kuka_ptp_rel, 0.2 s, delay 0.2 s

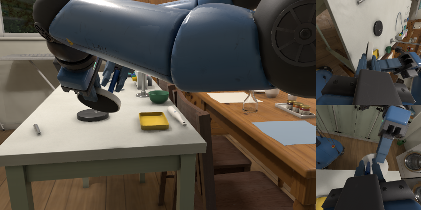R joints 6 47 36 50 -104 -143, 630 -103 155, -23 77 -59, 70 55 45, 23. L joints -13 25 76 39 -70 21, 650 -50 142, 33 -68 -65, 6 -67 74, 15. Torso joints 765. Camera 287 417 266, 39 -88 -26, -91 -41 0

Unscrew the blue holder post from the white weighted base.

R: PTP_REL {A1 0.55, A2 -4.93, A3 8.65, A4 1.59, A5 3.16, A6 25.56}
L: PTP_REL {A1 -0.02, A2 0.11, A3 -0.22, A4 0.01, A5 0.08, A6 -0.05}
L: GRIP(0.0)
